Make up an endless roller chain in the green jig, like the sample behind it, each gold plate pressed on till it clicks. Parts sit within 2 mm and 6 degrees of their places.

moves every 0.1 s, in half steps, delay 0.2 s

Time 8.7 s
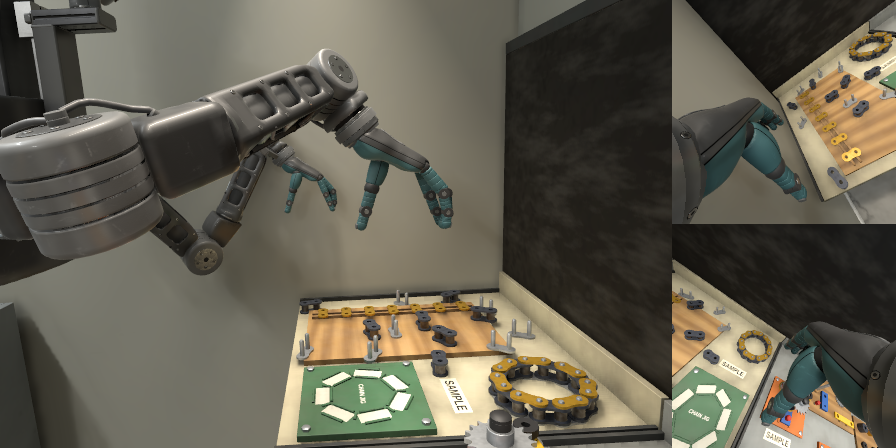C511 R523531415500600500600500503096t515488623i521606624m504606625r487607622e451507339 L481544549500600500400500497096t515512623i521394624m504394625r487393622e407570542

hold
R496500499 L498502493500502500500
R490500497 L497506482500506500500e488502505
R479500494 L493514462500512500500e475504513
R465500491 L487520441500518500500e462504522
R454500488 L482528421500524500500e453500529
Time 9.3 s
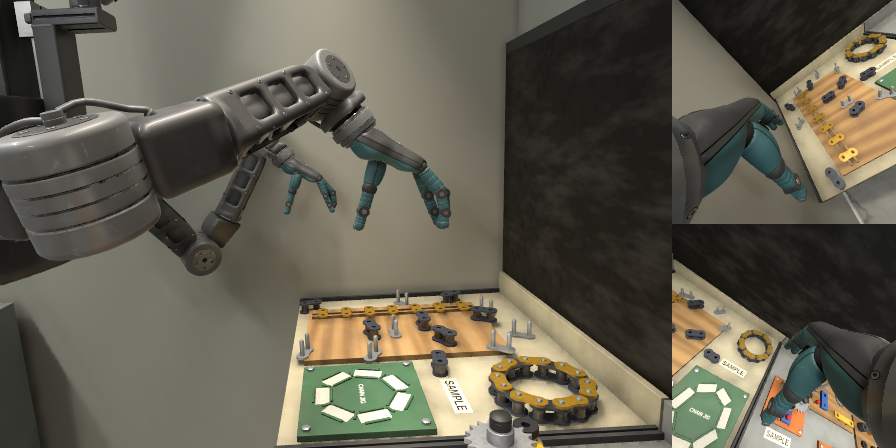C511 R522531415500600500600500503096t515488623i521606624m504606625r487607622e450507339 L481545546500600500400500501096t515512623i521394624m504394625r487393622e406570542

R448500486 L481532406498530499500e446492538
R444500485 L479534399497532501500e451482543
R510500507 L500498500500500500500
R536500511500500500500
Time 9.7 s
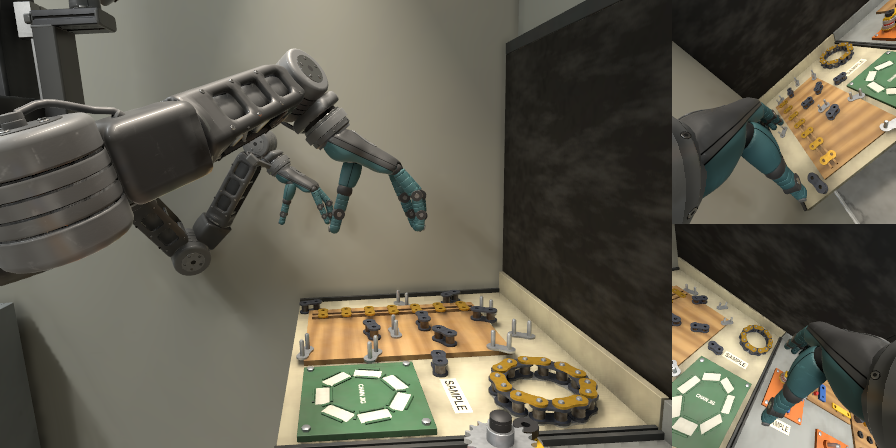C511 R512531412501600500600499503096t515488623i521606624m504606625r487607622e447507333 L478549534501600501401501513096t515512623i521394624m504394625r488393622e398570547

hold
hold
hold
hold
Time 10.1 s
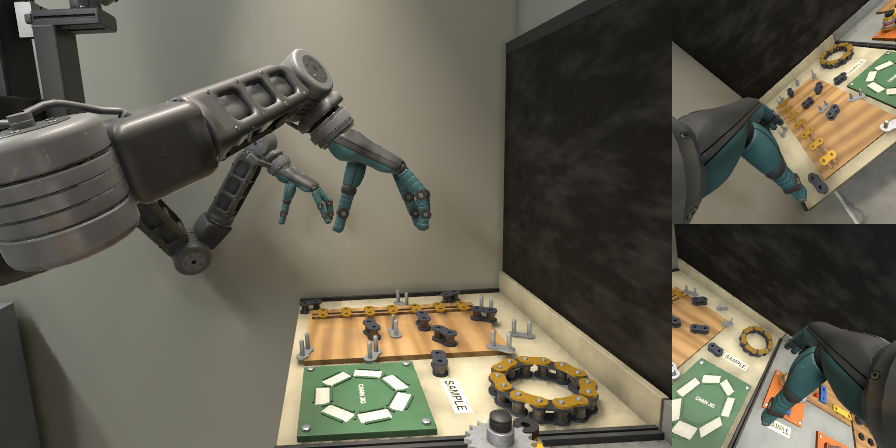C511 R515531413501600500600499503096t515488623i521606624m504606625r487607622e448507334 L478549534501600501401500513096t515512623i521394624m504394625r488393622e398570546

L504500495501502498500
L506498481501506498500
L512498462501512496500e509494505
L518498441502518494500e512490508
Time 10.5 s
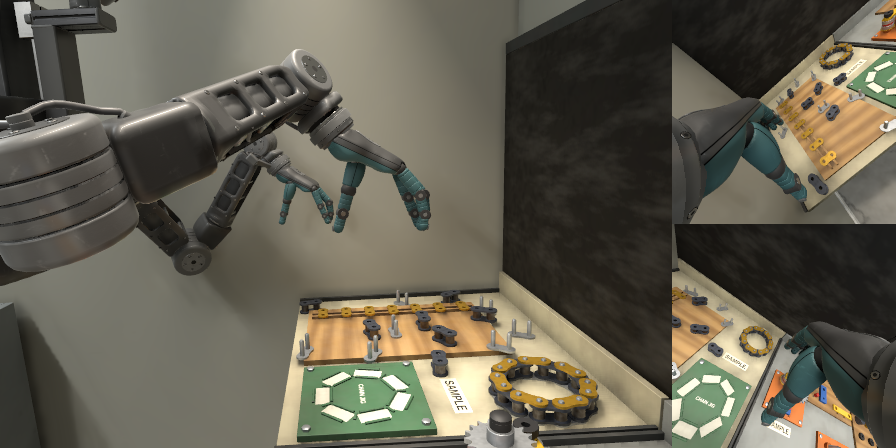C511 R515531413501600500600499503096t515488623i521606624m504606625r487607622e448507334 L479549533501600501401501514096t515512623i521394624m504394625r488393622e398570546

L519498424504524495500e517488505
L519496412504528495500e522486505
L514500400502532492500e522484505
L507506389502534494500e524484505
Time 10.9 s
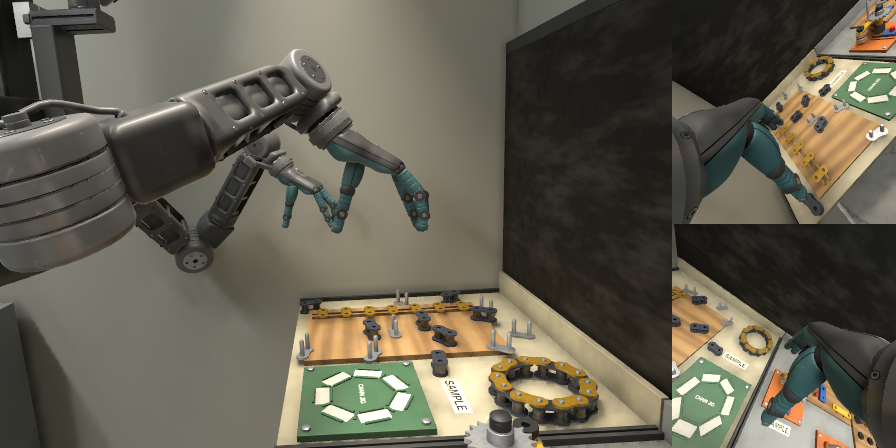C511 R514531412501600499600499503096t515488623i521606624m504606625r487607622e448507334 L482549518505600503404504529096t515512623i521394624m504394625r488393622e401569547

L500494546499488502500e494504498
hold
L498494566499482504500e490508497
hold
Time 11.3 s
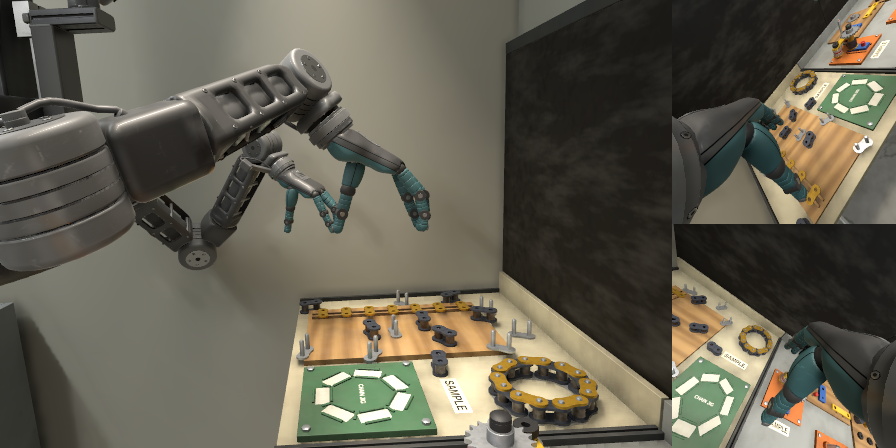C511 R514531412501600499600499503096t515488623i521606624m504606625r487607622e447507334 L484549507508600503408506539096t515512623i521394624m504394625r488393622e404566548

hold
Le505504491
L499500504502500501500e511516470
Le517526451
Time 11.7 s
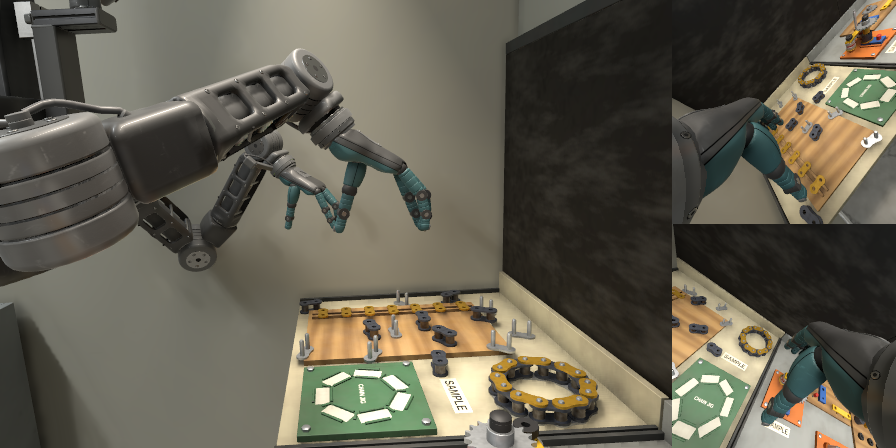C511 R515531412501600500600499503096t515488623i521606624m504606625r487607622e448507334 L484549515506600503405505532096t515512623i521394624m504394625r487393622e403568547

L501500496e520526443
Le520524443
R499500502 Le516518455
hold
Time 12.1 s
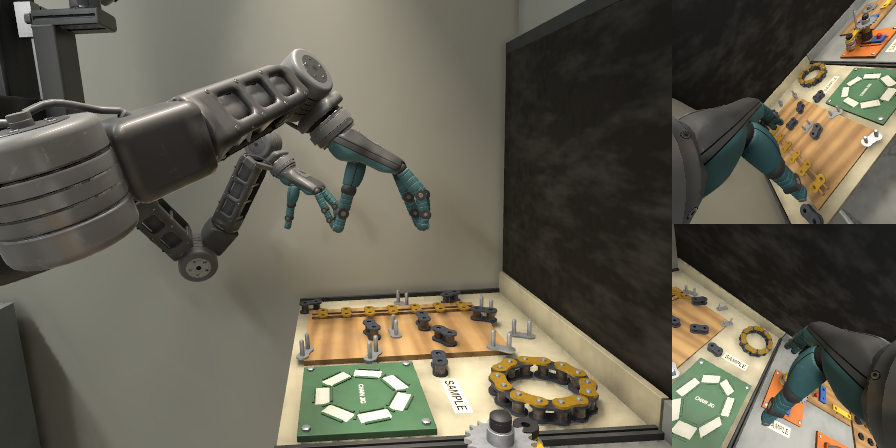C511 R515531413501600500600499503096t515488623i521606624m504606625r487607622e448507334 L483549515505600503405504532096t515512623i521394624m504394625r487393622e406572538

hold
hold
hold
hold
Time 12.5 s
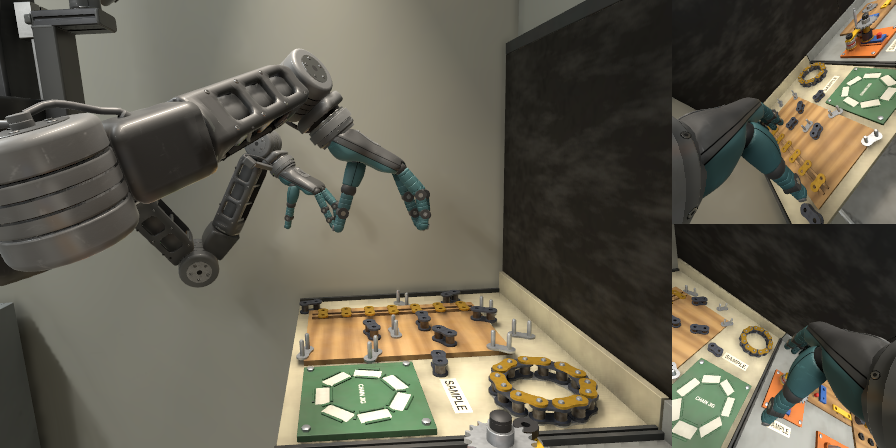C511 R515531413501600500600499503096t515488623i521606624m504606625r487607622e448507334 L483549515505600503405504532096t515512623i521394624m504394625r487393622e408575533

L500498500
R500494500e500492500 L500492500e501492498
R500482500e500482500 L500482500e499482497
R500470500e500470500 L502472501e499472497
R500462500e500462500 L500464500e500464500
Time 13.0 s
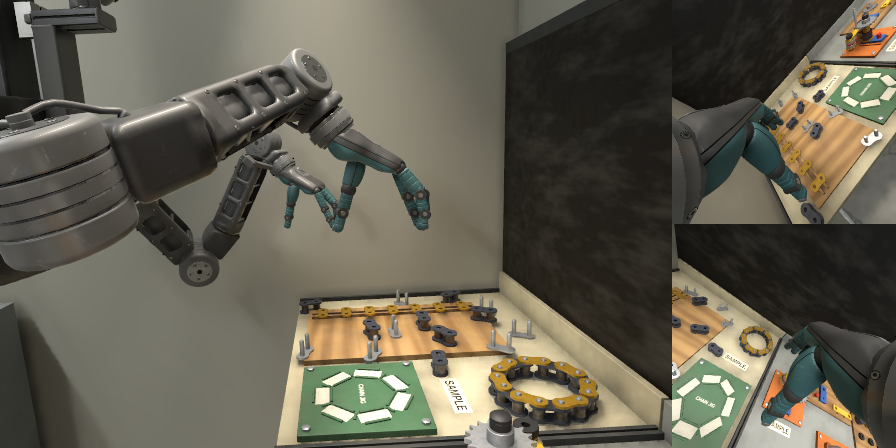C511 R515530413501600500600499503096t515488623i521606624m504606625r487607622e448507334 L483548515505600503405504532096t515512623i521394624m504394625r487393622e408574533

R500454500e500456500 L500454500e504458501
R500448500e501454503 L500448500e508452502
R500452500e501456503 L500452500e504456501
R500458500e500458500 L500458500e500458500
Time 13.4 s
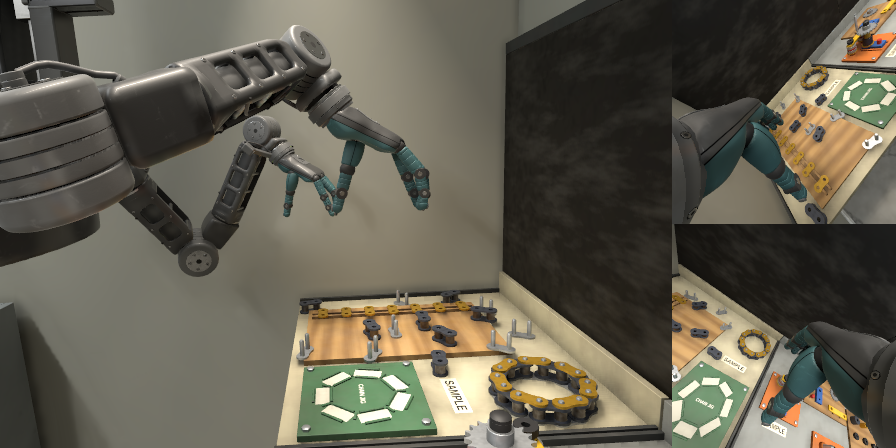C511 R515522413501600500600499503096t515488623i521606624m504606625r487607622e448499334 L483540515505600503405504532096t515512623i521394624m504394625r487393622e409566533

R500462500e500458500 L500460500e498460499
R500458500e500458500 L500458500e500458500
R500456500e500458500 L500458500e500458500
R500456500e500458500 L500456500e500458500
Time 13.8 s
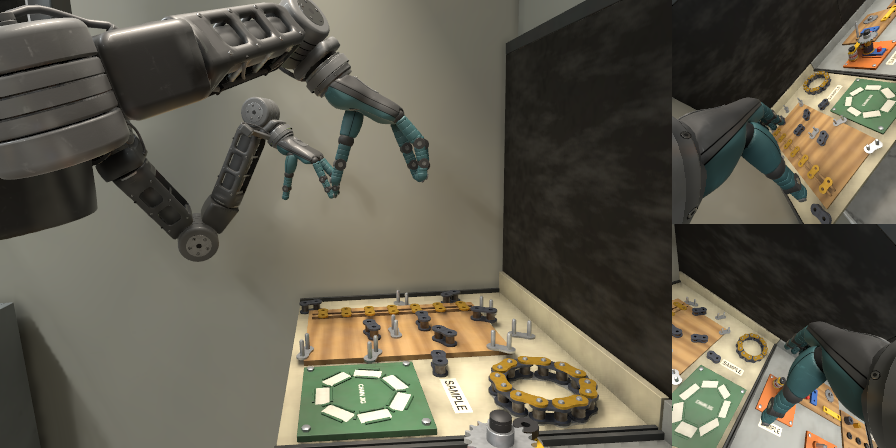C511 R515512413501600500600499503096t515488623i521606624m504606625r487607622e448490334 L483530515505600503405504532096t515512623i521394624m504394625r487393622e409557533

R500458500e500456500 L500456500e500458500
R500460500e500458500 L500460500e498460499
R500460500e500460500 L500460500e498460499
R500460500e500460500 L500460500e498458499
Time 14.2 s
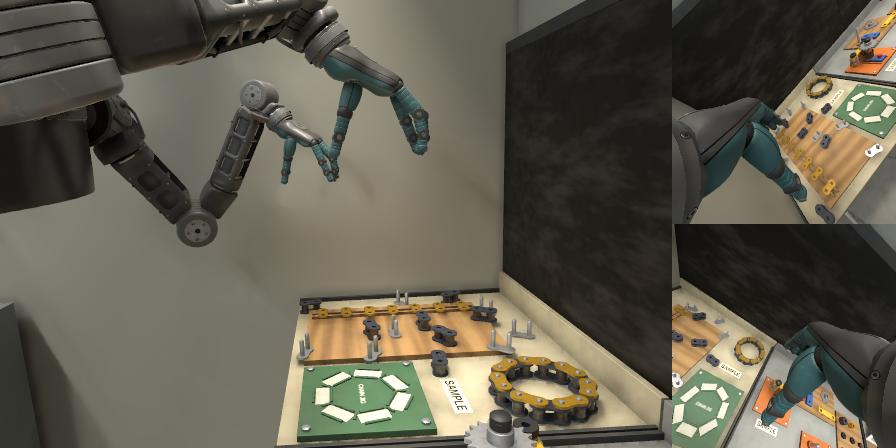C511 R515503413501600500600499503096t515488623i521606624m504606625r487607622e448480334 L483520515505600503405504532096t515512623i521394624m504394625r487393622e410547533

R500456500e500456500 L500456500e500456500
R500456500e500456500 L500456500e500456500
R500458500e500456500 L501458498e500458500
R500460500e500458500 L500460500e500458500
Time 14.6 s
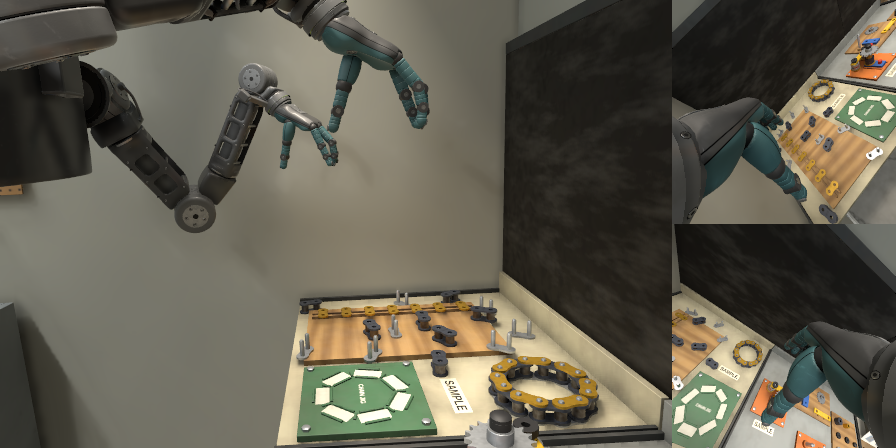C511 R515494413501600500600499503096t515488623i521606624m504606625r487607622e448471334 L483512515505600503405504532096t515512623i521394624m504394625r487393622e409538533

R500458500e500460500 L500460500e500460500
R500460500e500460500 L500460500e498460499
R500468500e499462497 L500468500e492464500
R500480500e499472497 L500480500e490472499
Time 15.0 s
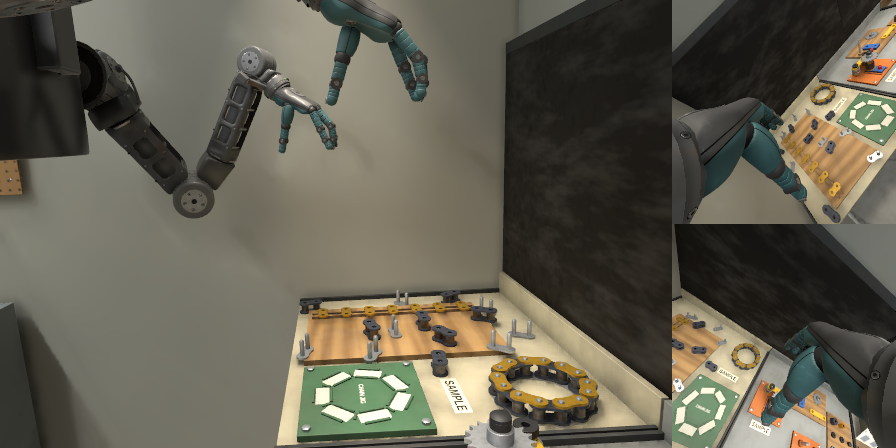C511 R515485413501600500600499503096t515488623i521606624m504606625r487607622e448462334 L483502515505600503405504532096t515512623i521394624m504394625r487393622e409529533

R500492500 L500492500e494488498
hold
hold
hold
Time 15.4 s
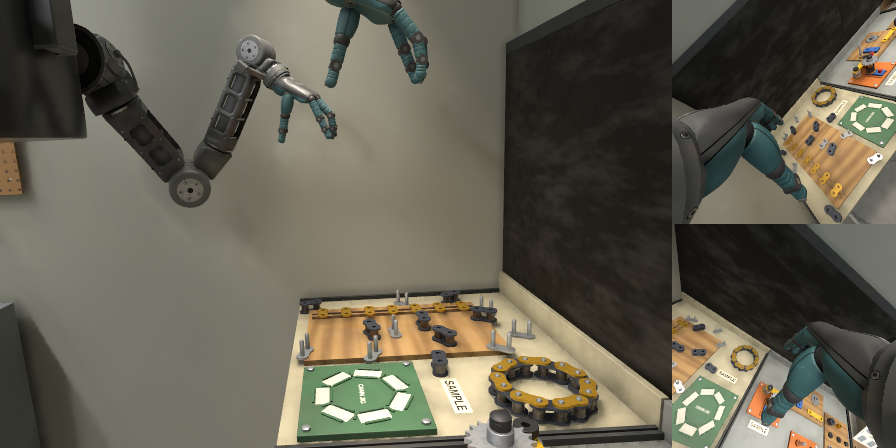C511 R515480413501600500600499503096t515488623i521606624m504606625r487607622e448456334 L483498515505600503405504532096t515512623i521394624m504394625r487393622e408523532

hold
L498508499e489500507
L497520497e476502518
L493540489500504500500e455504530
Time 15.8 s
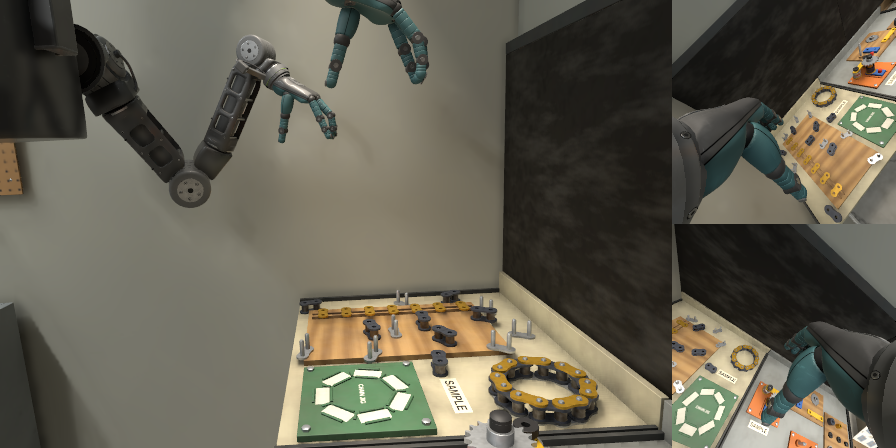C511 R515480413501600500600499503096t515488623i521606624m504606625r487607622e448456334 L483498515505600503405504532096t515512623i521394624m504394625r487393622e408524532

L488558479500506500500e437506535
L480574471499508502500e429514520
L474582463497510501500e428524497
L471584458497512501500e428526482
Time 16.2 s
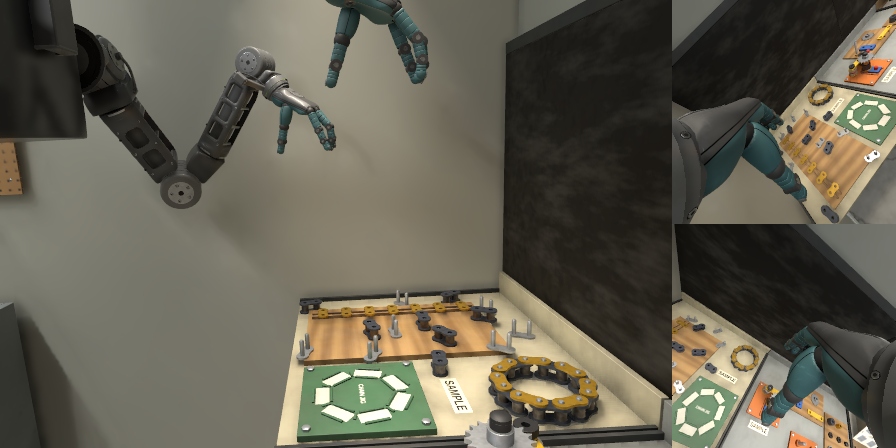C511 R515480413501600500600499503096t515488623i521606624m504606625r487607622e448456334 L482506513505600504406504534096t515512623i521394624m504394625r487393622e399524538

L470582455499514502500e431522479
L469580453499514502500
L465580450499514502500
L464578447497514501500
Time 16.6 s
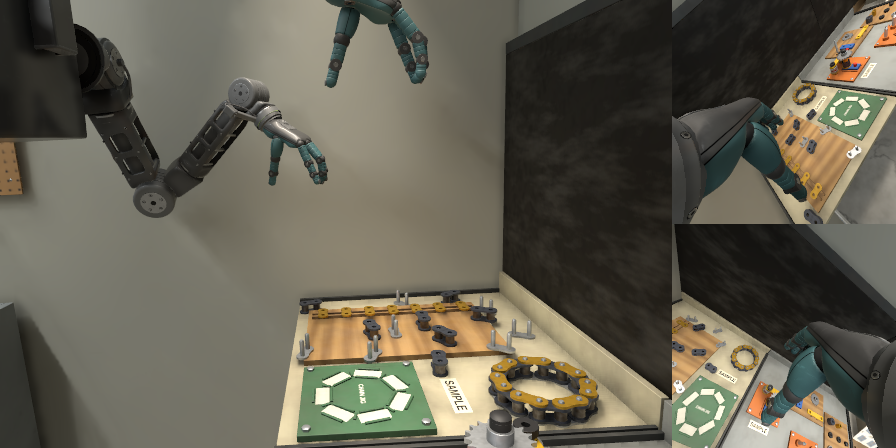C511 R515480413501600500600499503096t515488623i521606624m504606625r487607622e448456334 L476524504504600502409503542096t515512623i521394624m504394625r487393622e384529535

L465574445497516501500
L461572442499516502500
L460570440499516502500
L459566437497518501500
